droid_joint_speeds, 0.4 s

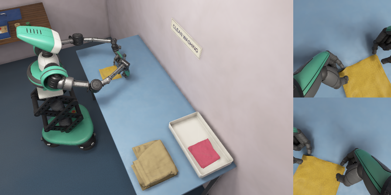R joints 76 20 -57 56 73 -85 46, 608 -71 838, -54 44 -72, 79 -5 -62, 15, tips 15 26 124, 15 68 125, 7 44 74, -10 40 66, -21 39 59. L joints 87 19 -79 48 93 -78 38, 612 68 836, -59 -38 -72, -79 4 62, 15, tips 15 -26 124, 15 -68 125, 6 -44 75, -10 -40 66, -21 -39 60. Torso joints 206. Base. Camera 166 -1518 2320, 28 57 -77, 91 -42 2

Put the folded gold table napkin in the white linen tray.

[0.00, 0.02, 0.01, 0.04, -0.04, 0.07, -0.01, 0.83, 0.000, 0.000, 0.000, 0.000, 0.002, 0.000, 0.000, 0.000, 0.000, 0.000, 0.000, 0.000, 0.000, 0.000, 0.000, 0.01, 0.00, 0.01, 0.01, -0.04, 0.06, -0.01, 0.83, 0.000, 0.000, 0.000, 0.000, 0.000, 0.000, 0.000, 0.000, 0.000, 0.000, 0.000, 0.000, 0.000, 0.000, 0.000, 0.000, 0.000, 0.000, 0.000]
